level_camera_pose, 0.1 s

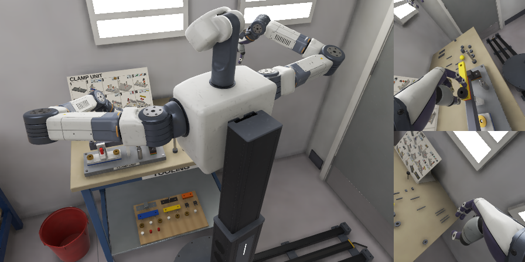R 201 630 1331, 0 100 1, -68 0 73, 36, tips 15 21 124, 24 72 125, 6 72 125, -10 40 66, -22 39 59. L -307 850 1032, 1 100 0, -84 1 -54, 4, tips -3 -34 124, 32 -62 125, 7 -44 72, -10 -41 65, -21 -40 59. Base. Camera 1015, 1 63 77, 100 -2 0
R550657583500600501432500573036t500500500i500500500m500500500r500500500l500500500 L423713508501600500416501446004t500500500i500500500m500500500r500500500l500500500 B500500500

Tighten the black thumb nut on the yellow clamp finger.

Rt500499500 L423713508501600500416501446014t507508500i493493500r500500499
